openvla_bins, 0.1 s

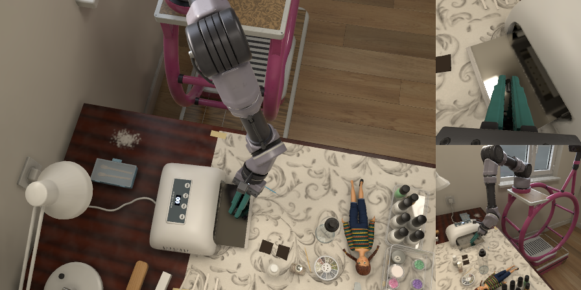R 51 192 1344, -31 77 56, -81 -52 26, 10. Camera 2098, -7 -36 -93

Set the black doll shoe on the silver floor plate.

128 128 128 128 128 128 81
